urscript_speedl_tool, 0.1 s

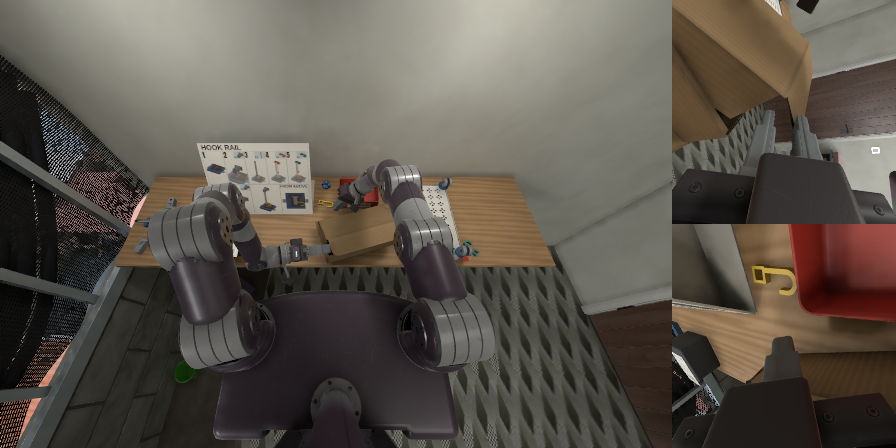R 1 834 558, -58 81 -1, 81 58 0, 0. L -36 758 337, 94 23 25, 32 -85 -42, 21. Base. Head 0 60. Camera 905, 0 87 50, 100 0 0

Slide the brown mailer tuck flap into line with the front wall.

speedl(in_tool([0.000, 0.000, 0.000, 0.00, 0.00, 0.00]), a=5) # right
rq_move(255) # right
speedl(in_tool([0.009, 0.000, -0.006, -0.54, 0.01, -0.28]), a=5) # left
rq_move(197) # left
set_base([0.000, 0.000, 0.00])
set_head([0.00, 0.00])
